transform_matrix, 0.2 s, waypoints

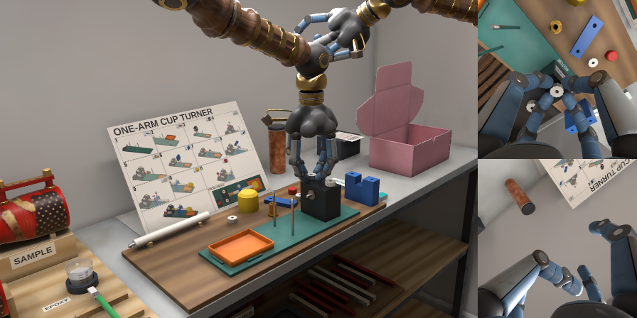R 679 -242 389, 79 21 -58, 56 15 82, 18, tips 0 34 121, 71 16 184, 0 72 179, -77 0 179. L 540 -86 125, 0 1 -100, 100 7 0, 27, tips 0 23 177, 24 0 178, 0 -24 178, -24 1 178. Base. Camera -145 686 515, 74 -59 -32, -63 -77 -5
right matrix: -0.262 0.558 0.788 0.679 0.965 0.152 0.213 -0.242 -0.001 0.816 -0.578 0.389; gripper: 0.018; thumb: 0.000 0.034 0.121; index: 0.071 0.016 0.184; middle: 0.000 0.072 0.179; ring: -0.077 0.000 0.179
left matrix: -0.065 0.998 -0.003 0.540 0.998 0.065 0.007 -0.086 0.007 -0.002 -1.000 0.125; gripper: 0.027; thumb: 0.000 0.023 0.177; index: 0.024 0.000 0.178; middle: 0.000 -0.024 0.178; ring: -0.024 0.001 0.178
base: 0.000 0.000 0.000

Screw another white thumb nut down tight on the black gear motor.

right matrix: -0.262 0.558 0.788 0.679 0.965 0.151 0.213 -0.241 0.000 0.816 -0.578 0.389; thumb: 0.000 0.035 0.121; ring: -0.077 -0.001 0.179
left matrix: -0.481 0.877 0.006 0.540 0.877 0.481 0.007 -0.085 0.003 0.009 -1.000 0.125; gripper: 0.032; thumb: 0.000 0.026 0.178; index: 0.026 0.000 0.178; middle: 0.000 -0.026 0.179; ring: -0.026 0.000 0.179
